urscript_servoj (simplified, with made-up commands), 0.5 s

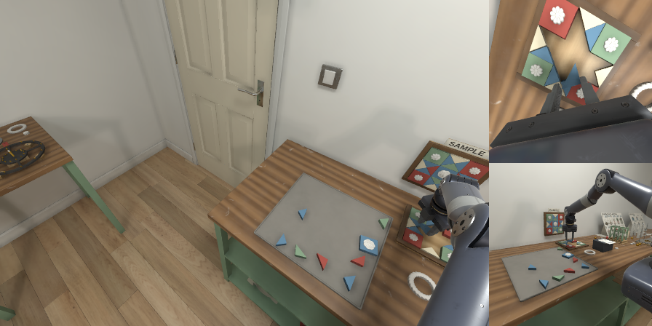R joints 0 73 39 -8 62 48, 731 -33 65, 13 -13 -98, -70 -71 0, 39. Torso joints 541. Base. Camera 5 206 771, 55 46 -70, 65 -76 0
servoj([0.0080, 1.2660, 0.6733, -0.1421, 1.0749, 0.8313])
rq_move(165)
set_torso([0.541])
set_base([0.000, 0.000, 0.0000])

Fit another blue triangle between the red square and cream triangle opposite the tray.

servoj([0.1285, 1.4474, 0.3153, -0.1183, 1.2223, 0.6637])
rq_move(176)
set_base([0.000, 0.000, -0.0003])
